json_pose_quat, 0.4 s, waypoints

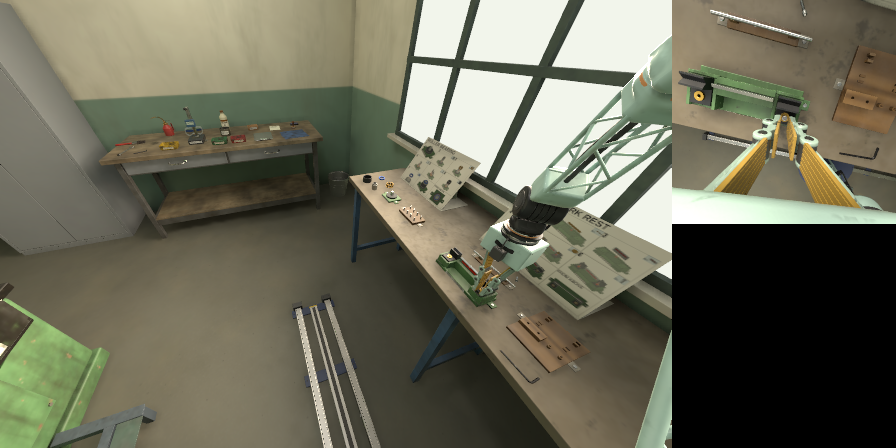R 705 42 77, 0 0 -100, -59 -81 0, 13. Base. Camera 55 252 728, 68 38 -63, 49 -87 0
{"arm": {"position": [0.705, 0.042, 0.077], "rotation": [0.002, -0.951, 0.308, 0.001], "gripper": 0.013}, "base": [0.000, 0.000, 0.000]}

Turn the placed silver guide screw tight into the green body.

{"arm": {"position": [0.703, 0.034, 0.078], "rotation": [0.002, -1.000, 0.002, 0.001]}}
